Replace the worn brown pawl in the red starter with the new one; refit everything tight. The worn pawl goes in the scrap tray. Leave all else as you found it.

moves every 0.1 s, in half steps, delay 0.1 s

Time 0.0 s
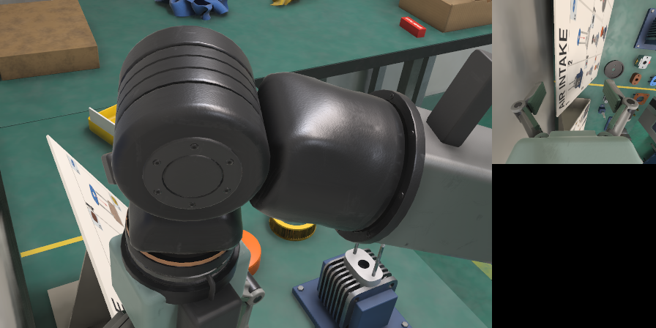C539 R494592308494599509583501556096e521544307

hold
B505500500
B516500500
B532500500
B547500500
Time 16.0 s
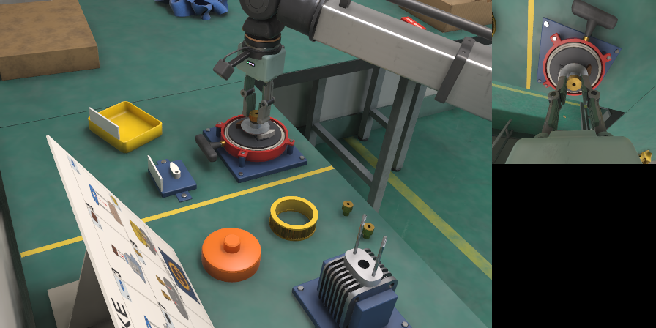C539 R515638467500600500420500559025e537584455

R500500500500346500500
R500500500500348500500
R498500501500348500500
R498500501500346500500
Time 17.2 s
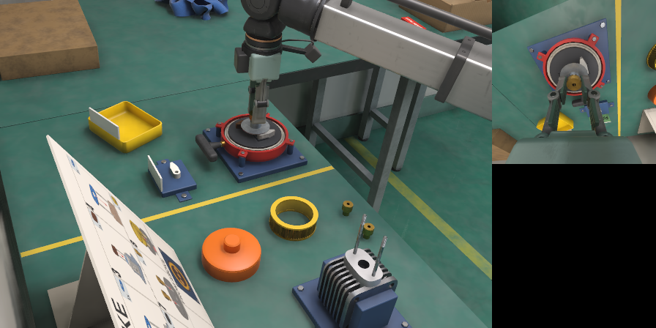C539 R516638467500600500530500405025e538584455

R497500499500348500500
R499500498500346500500
R499500498500346500500
R499500498500346500500
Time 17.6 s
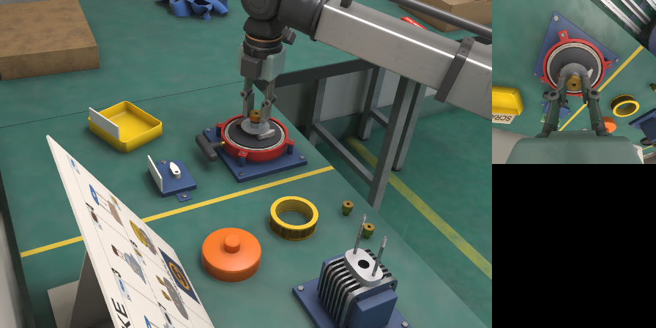C539 R516638467500600500591500458025e538584455

R499500498500346500500
R499500498500346500500
R499500498499354498510
R499500498500394500500
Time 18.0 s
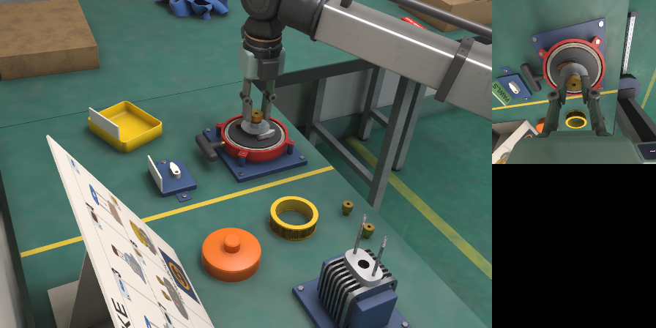C539 R515638467500600500592500540025e538584455

R499500498500438500500
hold
hold
hold
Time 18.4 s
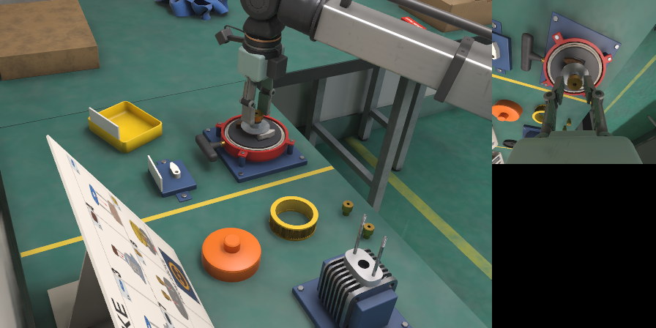C539 R515638467500600500564500577035e537584455

hold
R501500502500548500500
R501500502500594500500
R501500502500632500500
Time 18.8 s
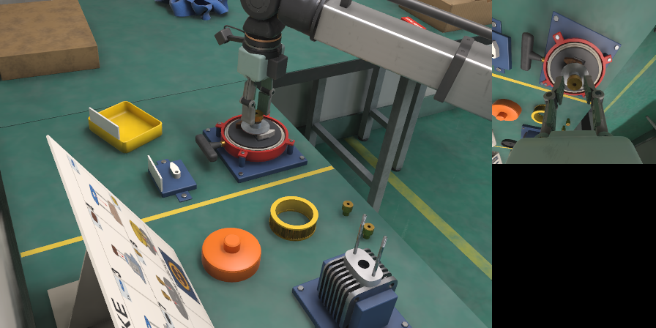C539 R515638467500600500566500575035e538584455

R500500500500646500500
R500500500500652500500
R500502500500654500500
R500502500500654500500
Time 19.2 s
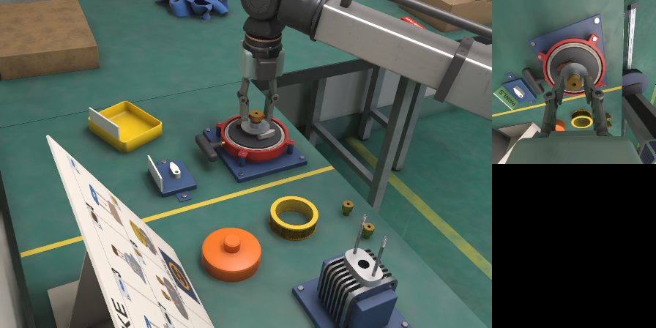C539 R515638467500600500599500510035e538584455

R500500500500652500500
R500500500500652500500
R500500500500652500500
R500500500500654500500
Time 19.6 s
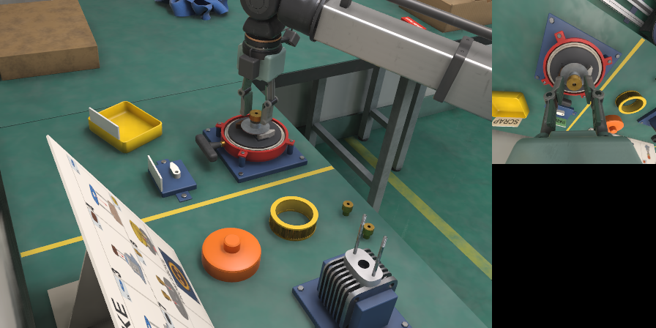C539 R515638467500600500574500433035e537584455

R500500500500654500500
R500500500500654500500
R500500500500654500500
R500500500500654500500
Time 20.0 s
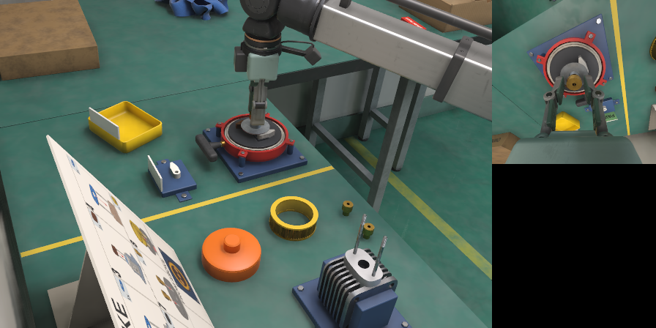C539 R515638467500600500500500400035e537584455

R500500500500654500500
R500500500500652500500
R500500500500652500500
R500500500501652502500
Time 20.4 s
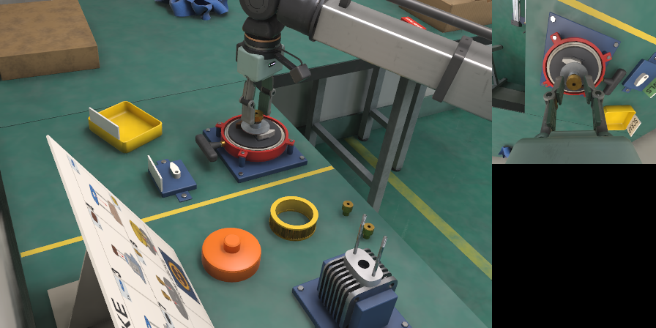C539 R515638467500600500425500433035e537584455

R502500499501654502500
R502500499501654502500
R500500500500654500500
R500500500500654500500
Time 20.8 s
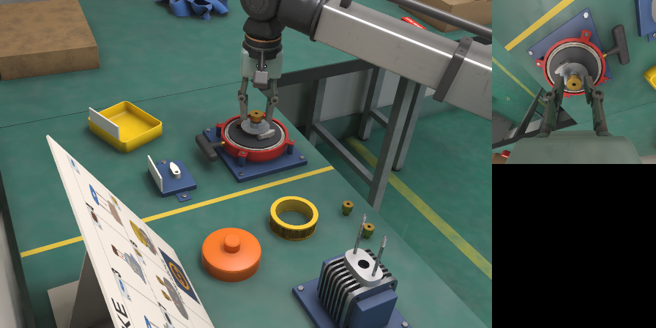C539 R516638467500600500401500511035e538584455

R500500500500654500500
R500500500500654500500
R500500500500652500500
R500500500500652500500
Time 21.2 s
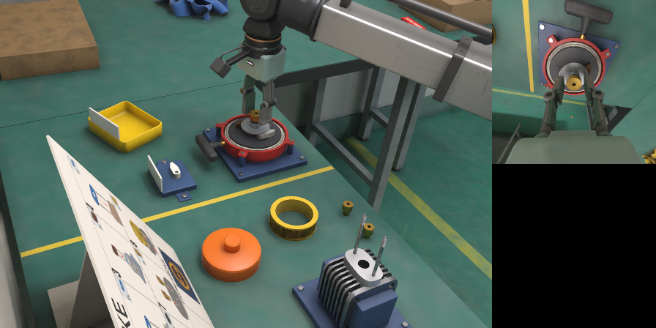C539 R516638467500600500442500581035e537584455

R500500500500646500500
R500500500500608500500
hold
hold
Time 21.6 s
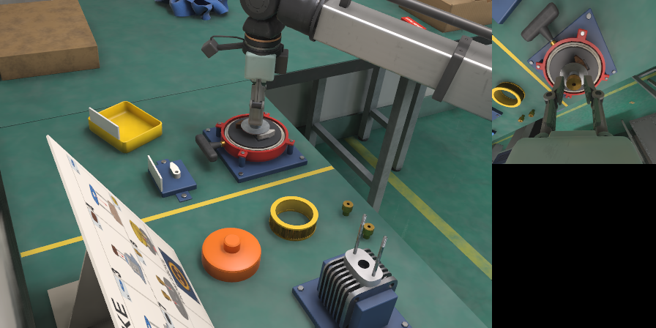C539 R516638467500600500516500599035e537584455

R500500500500506500465
hold
hold
hold
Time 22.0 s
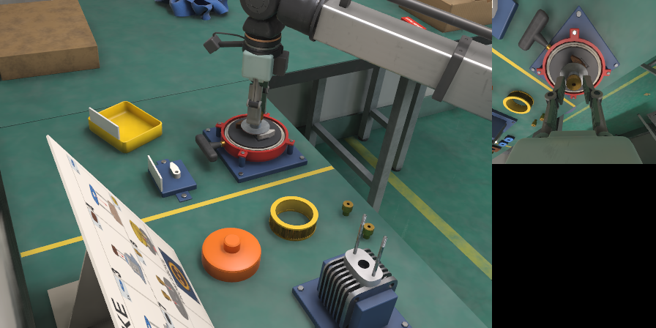C539 R516638467500600500526500596026e537584456

hold
hold
R500500500501454502500
R500500500501408502500
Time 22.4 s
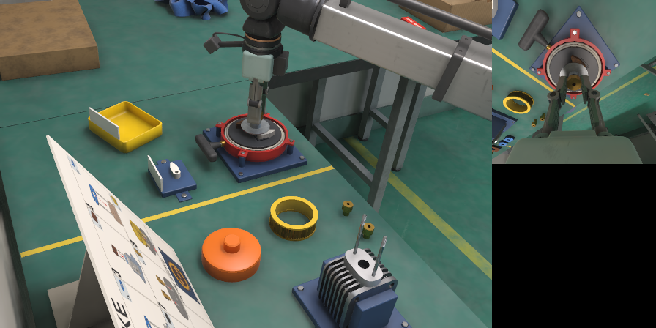C539 R516638467500600500526500597025e537584456

R500500500500368500500
R500500500500354500500
R500500500500348500500
R500500500500348500500
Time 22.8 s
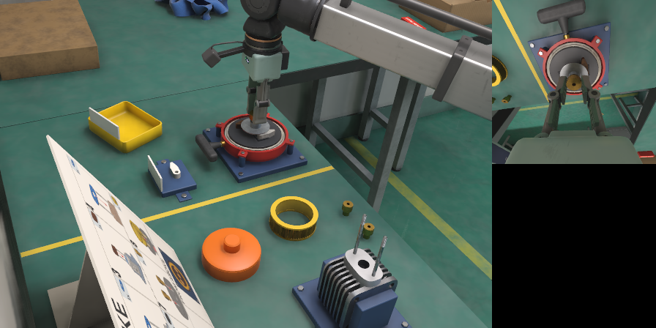C539 R516638467500600500460500592025e537584455

R500500500500346500500
R500500500500346500500
R500500500500346500500
R500500500500346500500
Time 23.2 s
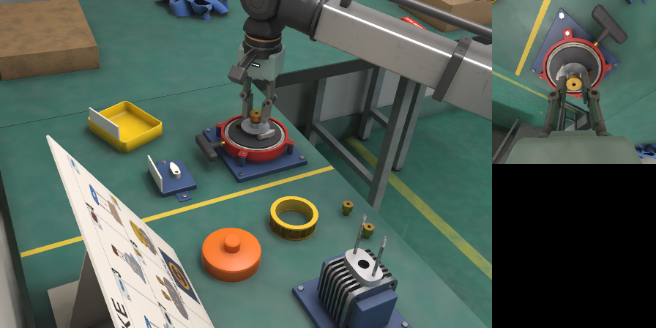C539 R516638467500600500405500532025e537584455

R500500500500346500500
R500500500500346500500
R500500500500348500500
R500500500500348500500
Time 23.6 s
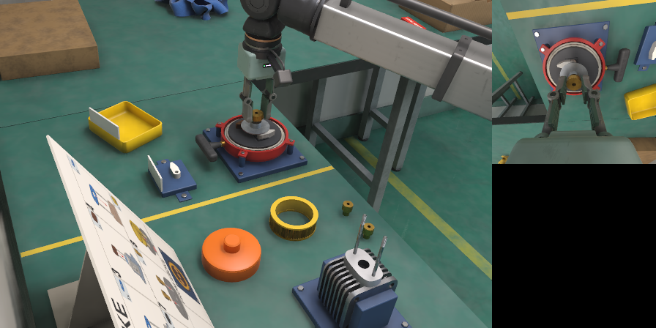C539 R515638467500600500413500450025e537584455

R500500500500346500500
R500500500500346500500
R500500500500346500500
R500500500500346500500
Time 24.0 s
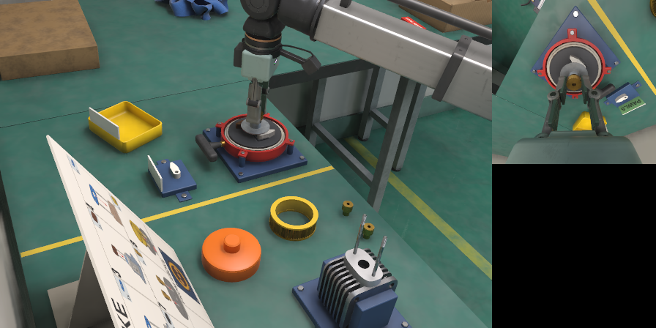C539 R515638467500600500478500402025e537584455

R500500500500346500500
R500500500500346500500
R500500500500346500500
R500500500500348500500
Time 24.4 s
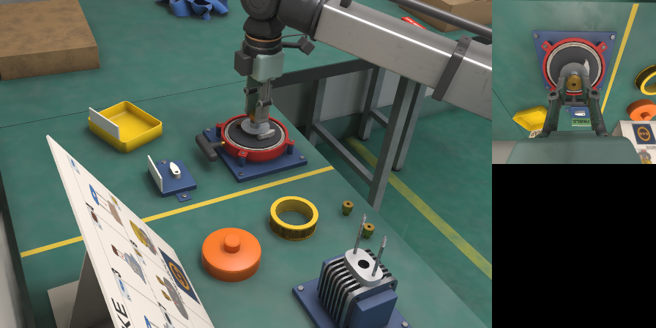C539 R515638467500600500558500419025e537584455

R500500500500348500500
R500500500500346500500
R500500500500346500500
R500500500500346500500
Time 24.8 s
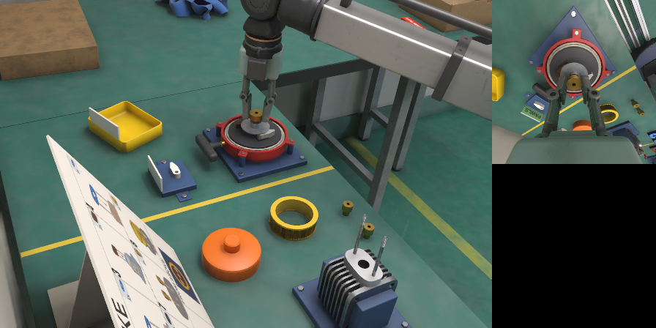C539 R515638467500600500599500489025e538584455

R500500500500346500500
R500500500500354500510
R500500500500394500509
R500500500500438500500
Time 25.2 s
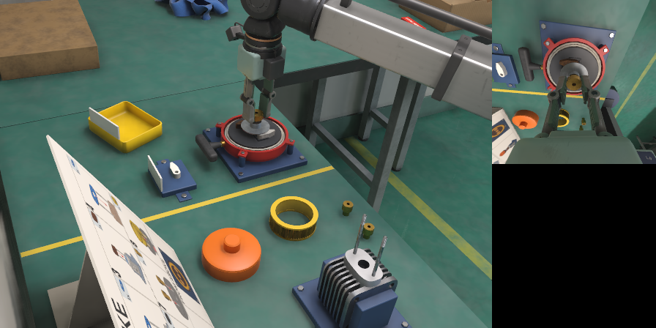C539 R516638467500600500576500565025e538584455

hold
hold
hold
hold
